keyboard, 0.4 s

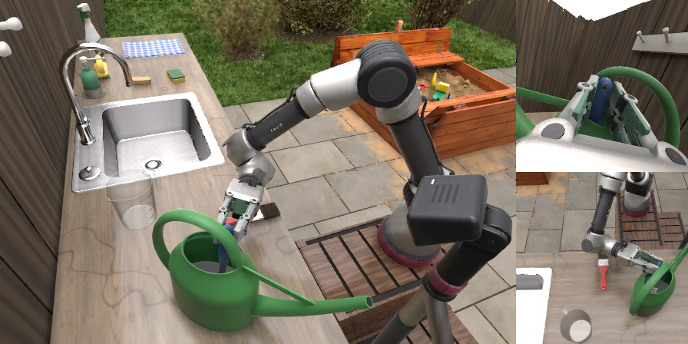R -29 519 382, -23 -18 -96, -96 -8 25, 24. Camera 760, 4 68 73, 100 -6 0

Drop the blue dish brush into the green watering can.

> f1 z21
